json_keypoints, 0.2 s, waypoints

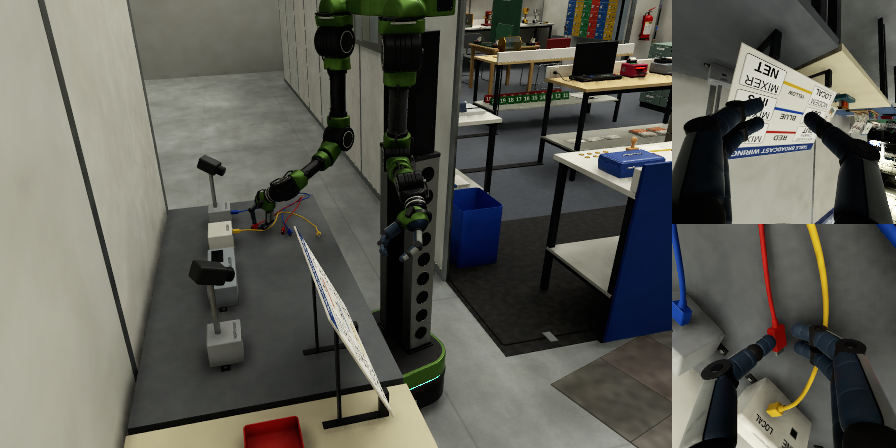R 459 -219 28, 23 -33 -91, -50 76 -41, 18, tips 0 -18 145, 12 16 146, -12 18 147. L 346 589 230, 76 31 -57, -37 93 0, 44, tips 0 31 145, 12 -30 146, -12 -30 147. Base. Camera 1042 1612 899, -41 -81 -42, -88 47 -3
{"right": {"points": [431.0, -179.0, 137.7, 468.3, -233.7, 35.8, 449.1, -204.8, 20.4], "thumb": [0.0, -17.9, 145.3], "index": [11.5, 16.4, 146.4], "middle": [-11.5, 18.0, 147.1]}, "left": {"points": [255.0, 552.1, 298.4, 334.4, 618.6, 229.9, 358.2, 559.3, 229.8], "thumb": [0.0, 31.1, 145.5], "index": [11.5, -30.3, 146.2], "middle": [-11.5, -29.6, 146.6]}, "base": [0.0, 0.0, 0.000]}

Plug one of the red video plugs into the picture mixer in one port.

{"right": {"points": [439.6, -192.0, 134.7, 474.2, -242.8, 30.1, 455.4, -214.5, 16.5], "thumb": [0.0, -17.8, 145.3], "index": [11.5, 15.8, 146.8], "middle": [-11.5, 17.2, 147.0]}, "left": {"points": [255.7, 552.1, 298.1, 335.1, 618.6, 229.6, 359.0, 559.2, 229.7], "thumb": [0.0, 31.1, 145.4], "index": [11.5, -30.4, 146.1], "middle": [-11.5, -29.7, 146.5]}, "base": [0.0, -0.5, 0.000]}
